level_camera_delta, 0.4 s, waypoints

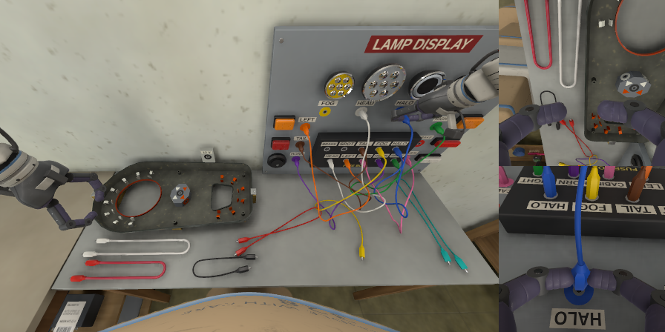R 432 329 440, -1 83 55, -100 0 -1, 9, tips 0 -14 129, 0 12 130. L -348 401 203, 29 96 4, -13 0 99, 26, tips 0 22 130, 0 -21 131. Base. Head 0 50. Camera 1472, 0 77 64, 100 0 0

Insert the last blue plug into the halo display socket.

R500499509501500500491t500508495i500489494 L500500500500500500501t500500500i500500500 B500500500
